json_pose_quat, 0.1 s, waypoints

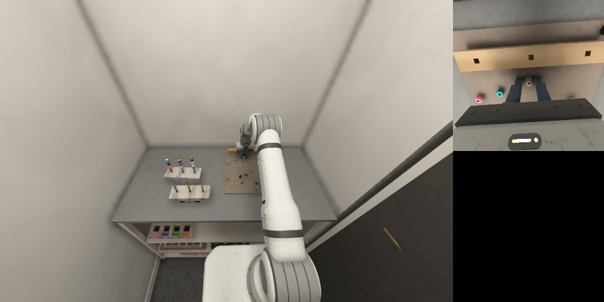R 727 8 872, 0 0 -100, 0 -100 0, 26. Base. Camera 6 148 1617, 72 -2 -69, -3 -100 0
{"arm": {"position": [0.727, 0.008, 0.872], "rotation": [0.001, 1.000, 0.000, 0.001], "gripper": 0.026}, "base": [0.000, 0.000, 0.000]}

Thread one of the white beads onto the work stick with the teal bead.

{"arm": {"rotation": [-0.001, 1.000, 0.000, 0.003], "gripper": 0.015}}
